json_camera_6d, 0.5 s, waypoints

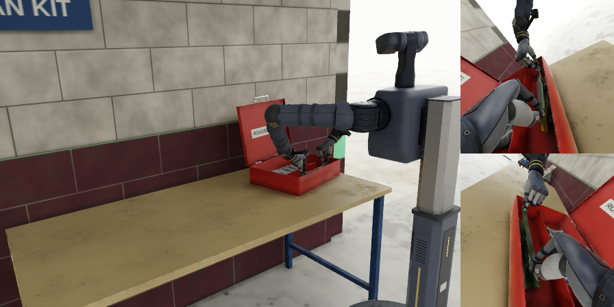R 520 52 2060, -3 100 9, -96 0 -30, 0, tips 15 38 125, 16 53 126, 6 45 63, -10 43 56, -22 42 51. L 377 96 1915, 27 86 42, -54 50 -68, 0, tips 15 -38 125, 17 -53 126, 7 -45 63, -10 -43 56, -22 -42 51. Base. Camera 697, -4 -97 -25
{"right": {"position": [0.520, 0.052, 2.060], "rotation": [0.294, 0.095, -0.951, -0.955, 0.002, -0.295], "gripper": 0.000, "thumb": [0.015, 0.038, 0.125], "index": [0.016, 0.053, 0.126], "middle": [0.006, 0.045, 0.063], "ring": [-0.010, 0.043, 0.056], "little": [-0.022, 0.042, 0.051]}, "left": {"position": [0.377, 0.096, 1.915], "rotation": [0.798, 0.042, -0.601, -0.538, 0.500, -0.678], "gripper": 0.000, "thumb": [0.015, -0.038, 0.125], "index": [0.017, -0.053, 0.126], "middle": [0.007, -0.045, 0.063], "ring": [-0.010, -0.043, 0.056], "little": [-0.022, -0.042, 0.051]}, "base": [0.000, 0.000, 0.000]}

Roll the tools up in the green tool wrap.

{"right": {"position": [0.524, 0.066, 2.059], "rotation": [0.374, 0.009, -0.928, -0.927, 0.034, -0.373], "gripper": 0.000, "thumb": [0.018, 0.062, 0.116], "index": [0.021, 0.029, 0.115], "middle": [0.006, 0.045, 0.063], "ring": [-0.010, 0.043, 0.055], "little": [-0.021, 0.042, 0.051]}, "left": {"position": [0.380, 0.112, 1.913], "rotation": [0.780, 0.001, -0.626, -0.543, 0.498, -0.677], "gripper": 0.000, "thumb": [0.017, -0.058, 0.117], "index": [0.020, -0.032, 0.117], "middle": [0.007, -0.045, 0.063], "ring": [-0.010, -0.044, 0.055], "little": [-0.021, -0.041, 0.052]}, "base": [0.000, 0.000, 0.000]}
